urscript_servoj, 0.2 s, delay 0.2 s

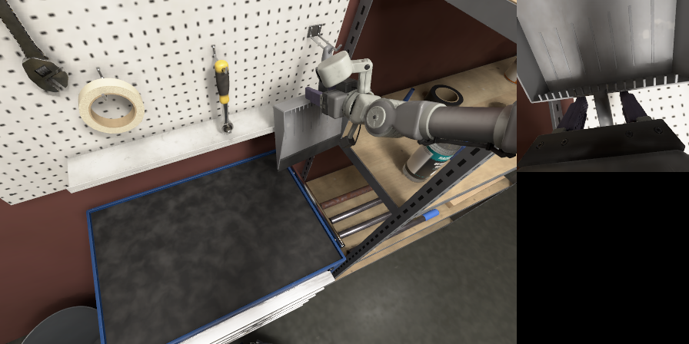R joints 19 62 48 93 -33 -15 -20, 697 263 1326, 65 65 -40, -71 71 0, 58. Torso joints 471. Camera 116 238 1766, 54 16 -83, 35 -93 5
servoj([0.3236, 1.0787, 0.8361, 1.6225, -0.5739, -0.2655, -0.3463])
rq_move(97)
set_torso([0.471])

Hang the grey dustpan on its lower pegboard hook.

servoj([0.4596, 0.9213, 0.8741, 1.8727, -0.5542, -0.3383, -0.3294])
